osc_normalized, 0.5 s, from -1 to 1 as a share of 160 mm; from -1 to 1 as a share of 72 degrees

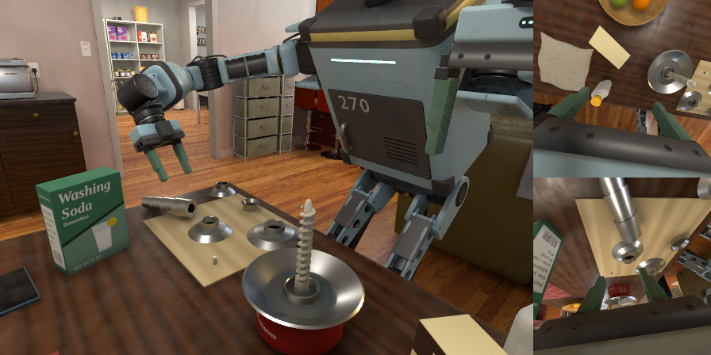R 530 -218 141, -15 55 -82, -96 -27 0, 58. L 463 386 327, 0 0 -100, 0 -100 0, 110. Camera 798 474 407, -57 -74 -36, -79 61 3

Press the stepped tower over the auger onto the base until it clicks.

[0.084, -0.557, -0.385, 0.054, 0.020, 0.129, -0.05, 0.000, 0.000, 0.000, 0.000, 0.000, 0.000, -1.00]
